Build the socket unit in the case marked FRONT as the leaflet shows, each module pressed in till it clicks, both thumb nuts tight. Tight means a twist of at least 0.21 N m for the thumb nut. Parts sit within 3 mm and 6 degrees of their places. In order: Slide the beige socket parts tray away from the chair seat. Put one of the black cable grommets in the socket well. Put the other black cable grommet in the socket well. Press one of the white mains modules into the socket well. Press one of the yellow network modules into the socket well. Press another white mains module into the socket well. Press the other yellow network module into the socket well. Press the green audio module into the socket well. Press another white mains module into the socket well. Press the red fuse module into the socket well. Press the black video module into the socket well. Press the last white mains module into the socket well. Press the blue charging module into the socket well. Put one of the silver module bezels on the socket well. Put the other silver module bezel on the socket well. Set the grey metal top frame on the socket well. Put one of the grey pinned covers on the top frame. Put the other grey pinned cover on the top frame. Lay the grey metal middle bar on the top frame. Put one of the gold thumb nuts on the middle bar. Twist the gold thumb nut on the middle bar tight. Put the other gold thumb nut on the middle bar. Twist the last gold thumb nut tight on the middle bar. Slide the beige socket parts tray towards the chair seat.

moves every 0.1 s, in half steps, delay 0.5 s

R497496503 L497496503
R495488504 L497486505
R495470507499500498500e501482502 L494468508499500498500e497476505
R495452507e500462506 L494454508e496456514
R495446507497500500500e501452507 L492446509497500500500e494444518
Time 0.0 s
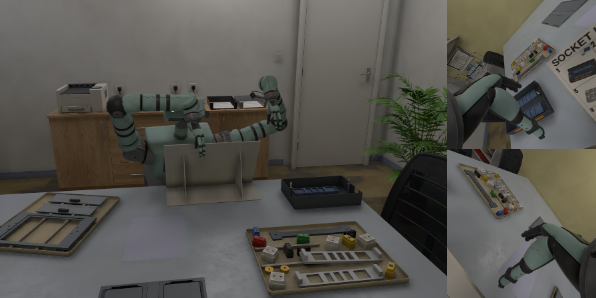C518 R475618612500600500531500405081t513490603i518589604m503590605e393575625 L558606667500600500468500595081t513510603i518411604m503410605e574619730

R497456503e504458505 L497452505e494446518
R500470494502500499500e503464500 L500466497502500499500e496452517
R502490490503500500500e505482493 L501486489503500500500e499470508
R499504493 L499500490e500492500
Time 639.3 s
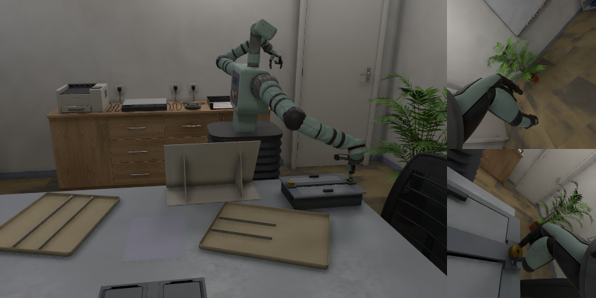C518 R643661639500600500539500592010t509524604i513555605m506537555e572587616 L588562867500600500401500489034t512493605i512428605m505463562e501554873

R493494504500520500500
R494494502500512500500t517532486i505471486
hold
hold
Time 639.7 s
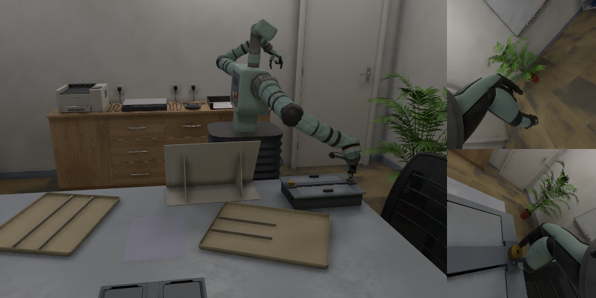C518 R643661639500600500559500580009t506524603i514554605m506537554e568583614 L588562867500600500401500489034t512493605i512428605m505463562e502555873

Rt518532485
hold
Rt519532484
hold
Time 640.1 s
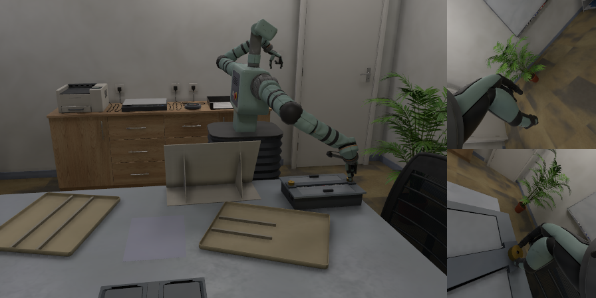C518 R643661639500600500568500573009t504525603i514554604m506537553e567580613 L588562867500600500401500489034t512493605i512428605m505463562e502555873

hold
Rt520532484i505472486
hold
hold
hold
Rt520532483
hold
Rt521533483
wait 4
Rt512518495i501485495
Rt499500500i500499500
R491494505t500499500i500501500
Rt501499500i501501500
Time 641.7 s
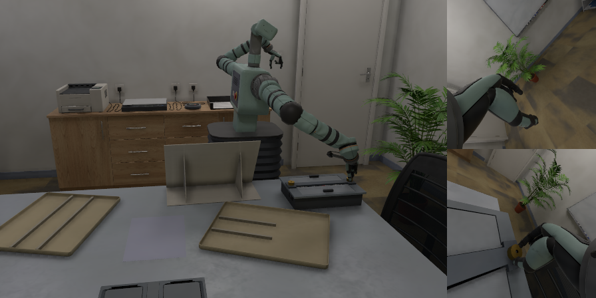C518 R644661638501600500568499573009t507525603i514554605m506538553e567580613 L588561867500600500401500489034t512493605i512428605m505463562e501555873

Rt502499500i501501500
Rt501498500i500502500
Rt504491500i500509500m500499503
Rt505491500i499509500m500499506
Rt505494500i499506500m500499507
Rt503499501i499500500
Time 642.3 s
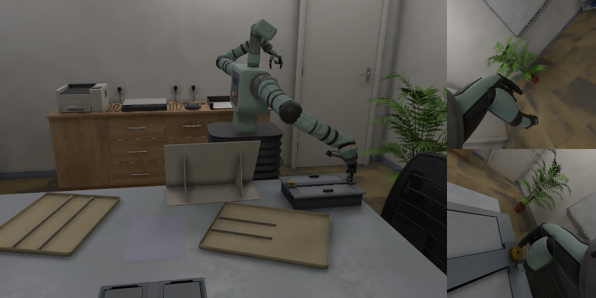C518 R643661639500600500568500573013t505522604i513557605m506538553e567580613 L587562867500600500401500489034t512493605i512428605m505463562e501555873

R498492501t502501501m499500504
R500472500
R497448497t501501500
R489426491500498500500
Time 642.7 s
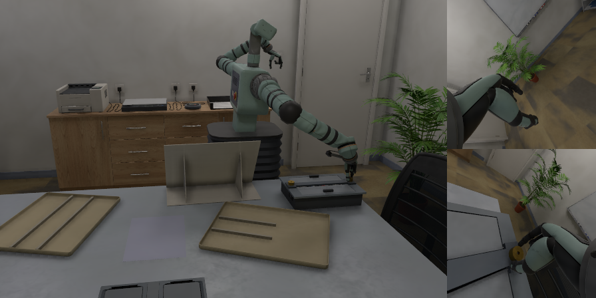C518 R643661639500600500568500573022t509515604i513564605m506537555e567580613 L587562867500600500401500489034t512493605i512428605m505463562e502555873

R483414480500494500500m500500501
R475412471500490500500
R471416467501488502500e476426502
R474428472501490502500e469458500
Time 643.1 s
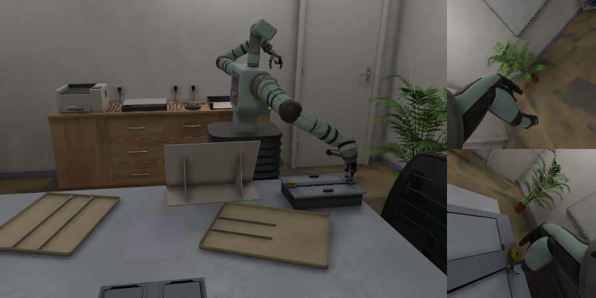C518 R643658639500600500568500573024t512514605i512564605m505536561e567578613 L587562867500600500401500489034t512493605i512428605m505463562e502555873

R479444478501492502500e466488497
R487466485
R496488493500498500500
R500496497
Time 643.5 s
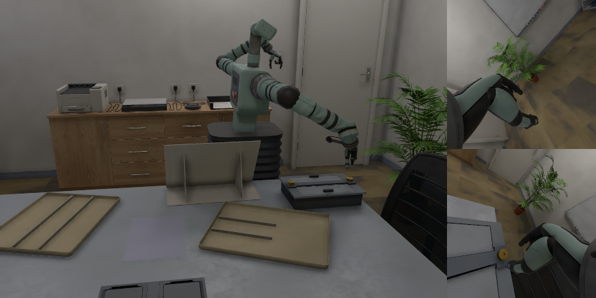C518 R639641635501600499566500576023t512515604i512564605m505536562e563562612 L587562867500600500401500489034t512493605i512428605m505463562e502555873

hold
hold
B500500492
B500500478
